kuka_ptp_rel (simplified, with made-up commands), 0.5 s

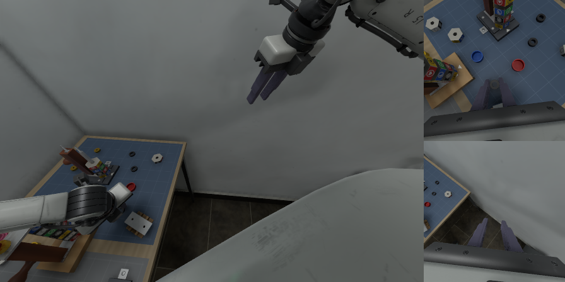R joints 116 73 -86 122 -85 96 49, 428 -320 1135, 37 0 -93, 0 -100 0, 39. L joints 93 36 -127 119 -127 70 127, 426 205 817, 33 19 -93, 50 -87 0, 26. Torso joints 392. Base. Head -25 48. Camera 141 -33 1360, 61 -28 -74, -42 -91 0

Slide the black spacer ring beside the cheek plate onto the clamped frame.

R: PTP_REL {A1 -0.05, A2 -0.01, A3 -0.02, A4 0.04, A5 -0.04, A6 -0.04, A7 0.04}
L: PTP_REL {A1 9.16, A2 3.13, A3 3.15, A4 2.79, A5 10.09, A6 2.37, A7 -6.55}
L: GRIP(0.2)
